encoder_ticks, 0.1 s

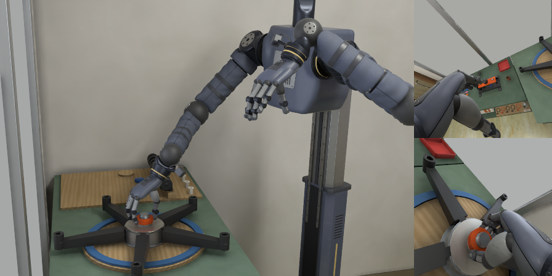R joints 39 18 -64 72 11 -57 59, 595 -87 90, 0 -1 -100, 100 0 0, 48, tips 21 16 124, 22 79 126, 1 78 125, -13 70 122, -28 74 109. L joints 43 72 -13 130 71 -96 42, 439 329 509, 0 0 -100, -100 0 0, 96, tips 15 12 123, 21 -106 124, 4 -106 125, -13 -107 122, -28 -104 102. Torso joints 901. Base. Camera 1241 1353 796, -50 -82 -27, -86 52 2
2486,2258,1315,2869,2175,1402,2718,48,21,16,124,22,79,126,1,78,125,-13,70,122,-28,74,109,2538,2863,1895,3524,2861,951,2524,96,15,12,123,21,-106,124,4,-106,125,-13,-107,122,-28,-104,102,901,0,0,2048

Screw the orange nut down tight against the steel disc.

2485,2252,1316,2867,2170,1398,2725,33,25,69,99,20,45,114,4,60,120,-12,70,122,-27,74,109,2535,2864,1897,3523,2862,954,2523,96,15,12,123,21,-106,124,4,-106,125,-13,-107,122,-28,-104,102,901,0,0,2048
